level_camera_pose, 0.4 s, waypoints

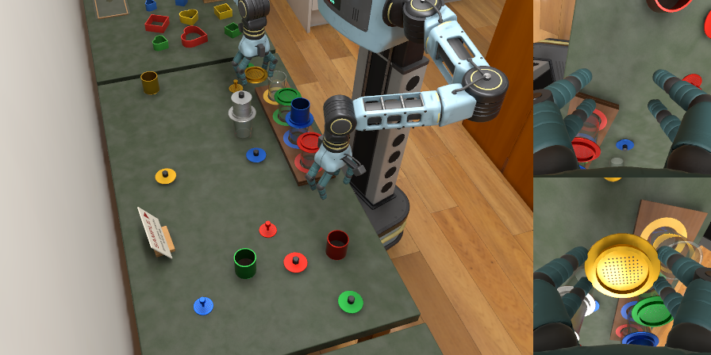R -35 998 1311, -1 100 -1, 89 1 46, 67, tips 19 -41 131, 19 42 131, -19 42 131, -19 -41 131. L 155 1000 883, 0 100 2, -78 1 -63, 60, tips 18 38 131, 19 -38 131, -19 -38 131, -19 38 131. Base. Camera 1128, 0 74 67, 100 0 0
R491750578499600499589501546067t500500500i500500500m500500500r500500500 L539750471500600502422501437060t500500500i500500500m500500500r500500500 B500500500

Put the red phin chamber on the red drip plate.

R508748581500600500589500546052t500504500i500493500m500493500r500507500 L543759444500600501422500437060
